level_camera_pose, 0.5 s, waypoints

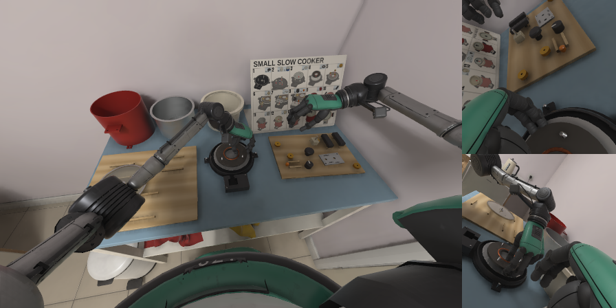R 236 360 411, -44 90 -3, -90 -43 4, 36, tips 15 21 124, 24 72 125, 6 72 125, -10 40 66, -21 39 60. L 48 473 393, 0 100 -2, -96 -1 -29, 31, tips 15 -23 124, 24 -69 125, 6 -69 125, -10 -43 56, -22 -42 51. Base. Head -9 48. Camera 513, 1 79 62, 100 -1 0
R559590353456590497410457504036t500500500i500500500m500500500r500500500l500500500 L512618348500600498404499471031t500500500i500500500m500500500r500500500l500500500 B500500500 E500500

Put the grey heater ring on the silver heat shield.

R551604364499600501400499502036 L512618348500600498404499471016t503469489i498516496m500514495r500501500
